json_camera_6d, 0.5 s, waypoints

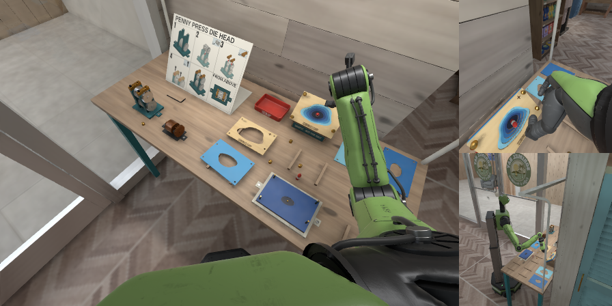R 369 -144 660, -6 -1 100, 94 33 6, 30, tips 16 15 107, 16 78 108, 6 43 74, -10 40 66. Base. Head -8 58. Camera 677, 0 -53 -85
{"arm": {"position": [0.369, -0.144, 0.660], "rotation": [0.334, -0.943, 0.008, 0.941, 0.334, 0.063], "gripper": 0.030, "thumb": [0.016, 0.015, 0.107], "index": [0.016, 0.078, 0.108], "middle": [0.006, 0.043, 0.074], "ring": [-0.010, 0.040, 0.066]}, "base": [0.000, 0.000, 0.000], "head": [-0.141, 1.011]}

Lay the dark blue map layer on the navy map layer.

{"arm": {"position": [0.523, -0.093, 0.670], "rotation": [0.479, -0.852, 0.209, 0.872, 0.435, -0.227], "gripper": 0.030, "thumb": [0.016, 0.015, 0.107], "index": [0.016, 0.078, 0.108], "middle": [0.006, 0.043, 0.074], "ring": [-0.010, 0.040, 0.067]}, "base": [0.000, 0.000, 0.000], "head": [-0.141, 1.010]}
